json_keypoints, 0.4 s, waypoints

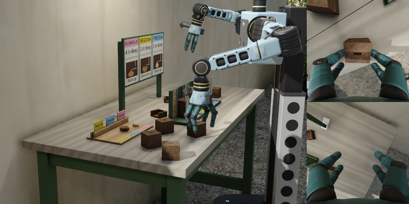R 351 -368 239, 26 0 -97, 0 -100 0, 74, tips 19 -45 131, 19 45 131, -19 45 131, -19 -45 131. L 348 492 48, 0 0 -100, -77 -64 0, 51, tips 19 33 131, 19 -35 131, -19 -43 131, -19 43 131. Base. Camera 473 1998 498, 3 -97 -24, -100 -3 0
{"right": {"points": [320.1, -367.6, 354.8, 351.5, -320.8, 238.9, 351.5, -415.1, 239.2], "thumb": [18.7, -45.3, 131.0], "index": [18.6, 45.3, 131.2], "middle": [-18.6, 45.5, 130.6], "ring": [-18.6, -45.4, 131.3]}, "left": {"points": [348.1, 492.5, 167.6, 320.6, 469.4, 47.7, 375.2, 515.3, 47.6], "thumb": [18.8, 33.0, 130.6], "index": [18.6, -34.5, 131.1], "middle": [-18.6, -42.8, 131.5], "ring": [-18.6, 42.8, 131.5]}, "base": [0.0, 0.0, 0.000]}

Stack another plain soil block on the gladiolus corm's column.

{"right": {"points": [320.2, -367.5, 354.8, 351.6, -320.7, 238.8, 351.6, -415.1, 239.2], "thumb": [18.7, -45.5, 131.0], "index": [18.6, 45.3, 131.1], "middle": [-18.6, 45.6, 130.6], "ring": [-18.6, -45.3, 131.4]}, "left": {"points": [362.0, 403.0, 274.1, 342.9, 384.5, 153.8, 378.8, 428.0, 154.6], "thumb": [18.9, 25.9, 129.9], "index": [18.6, -22.0, 129.3], "middle": [-18.6, -42.5, 131.5], "ring": [-18.6, 42.5, 131.5]}}
